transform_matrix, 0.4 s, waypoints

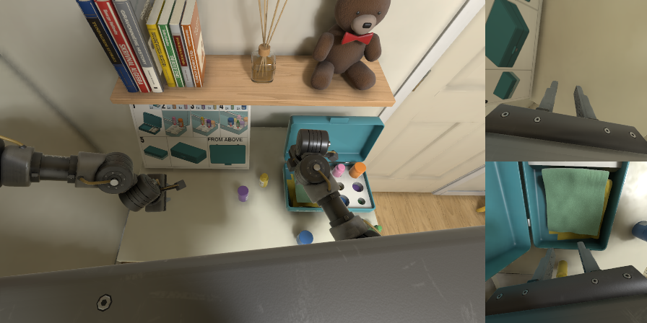R 450 -228 902, 3 -1 -100, -99 -15 -3, 44. L 435 221 886, 37 -4 -93, -93 7 -37, 32. Base. Head -6 60. Camera 116 -7 1619, 49 -5 -87, -10 -99 0
right matrix: 0.146 -0.989 0.030 0.450 -0.989 -0.146 -0.008 -0.228 0.012 -0.029 -1.000 0.902; gripper: 0.044
left matrix: -0.075 -0.927 0.368 0.435 -0.997 0.066 -0.037 0.221 0.010 -0.370 -0.929 0.886; gripper: 0.032
base: 0.000 0.000 0.000
head: -0.101 1.052

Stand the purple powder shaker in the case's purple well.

right matrix: -0.149 -0.989 0.017 0.436 -0.989 0.149 -0.001 -0.125 -0.001 -0.017 -1.000 0.900
left matrix: -0.075 -0.927 0.368 0.435 -0.997 0.066 -0.038 0.221 0.011 -0.370 -0.929 0.886
